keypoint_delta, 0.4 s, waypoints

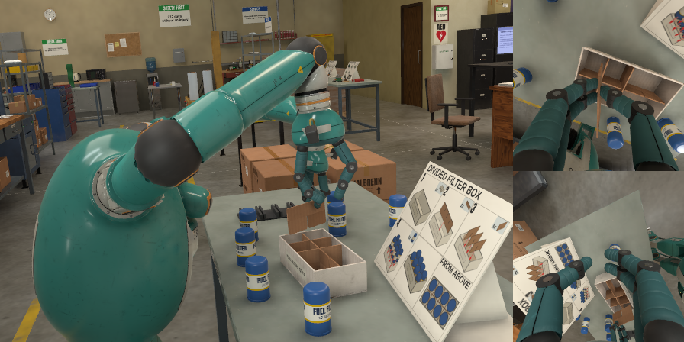R 109 256 893, 12 99 -4, -98 13 17, 17, tips 0 -18 145, 12 16 146, -12 16 146. L 126 401 1321, 0 100 9, 52 8 -85, 0, tips 0 9 145, 12 -6 146, -12 -6 146. Base. Camera 576, -2 23 97, 100 7 0

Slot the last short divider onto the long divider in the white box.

R500500500505500499496501501t500500500i500500500 L533506382506500496516500501t500487493i500509496m500510495 B500500500
